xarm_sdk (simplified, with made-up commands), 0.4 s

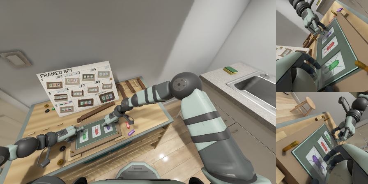R 377 170 885, 6 16 -99, -39 91 13, 28, tips 12 12 90, 13 67 91, 5 36 63, -8 34 56. L 312 347 887, 21 -8 -97, -67 71 -20, 27, tips 14 -12 90, 13 -68 92, 5 -36 62, -9 -34 55. Base. Head 0 47. Camera 132 4 1449, 68 0 -73, 0 -100 0
right.set_servo_cartesian([377.4, 169.5, 885.1, 172.7, 6.6, -157.6])
right.set_gripper_position(292)
right.move_thumb(12.3, 11.5, 90.3)
right.move_index(13.0, 67.3, 91.2)
right.move_middle(4.7, 36.3, 62.7)
right.move_ring(-8.1, 33.8, 55.7)
left.set_servo_cartesian([312.2, 347.1, 886.7, -168.2, 5.2, -135.6])
left.set_gripper_position(290)
left.move_thumb(13.7, -11.9, 90.5)
left.move_index(13.1, -67.8, 91.6)
left.move_middle(5.3, -36.2, 62.1)
left.move_ring(-8.7, -34.0, 55.1)
base.move(0.0, 0.0, 0.0)
head.move(0.0, 46.9)

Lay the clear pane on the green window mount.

right.set_servo_cartesian([381.0, 162.3, 882.7, 173.4, 6.5, -157.8])
right.set_gripper_position(294)
right.move_thumb(12.5, 10.8, 90.0)
right.move_index(12.7, 67.6, 90.9)
right.move_middle(4.7, 36.3, 62.8)
right.move_ring(-8.1, 33.8, 56.1)
left.set_servo_cartesian([312.4, 347.4, 896.3, -168.2, 5.3, -135.6])
left.set_gripper_position(294)
left.move_thumb(13.2, -11.5, 91.1)
left.move_middle(5.3, -36.2, 62.2)
left.move_ring(-8.7, -33.7, 54.9)
base.move(0.1, 0.0, 0.0)
